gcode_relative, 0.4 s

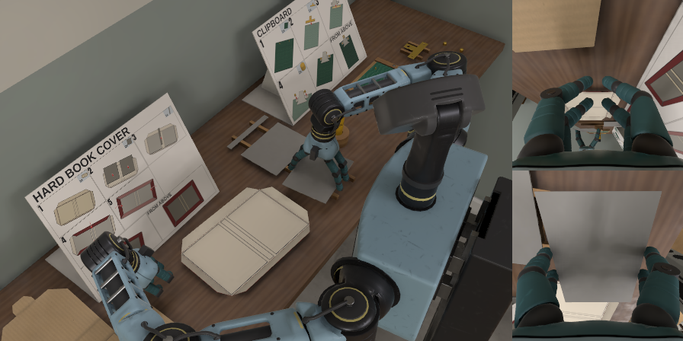R 336 -287 58, 1 1 -100, -100 3 -1, 112, tips 19 -69 130, 19 70 129, -19 70 129, -19 -69 129. L 513 178 66, -12 -45 -88, 97 -25 0, 12, tips 19 14 131, 19 -14 131, -19 -14 131, -19 14 131. Base. Camera -27 714 1205, 32 -59 -74, -88 -48 0

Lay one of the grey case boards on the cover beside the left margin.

T1 G91 G1 X32.0 Y102.8 Z0.4 A-0.1 B-0.6 C25.3 S107.9
T2 G91 G1 X0.3 Y0.0 Z-0.2 A0.0 B0.0 C0.0 S11.7
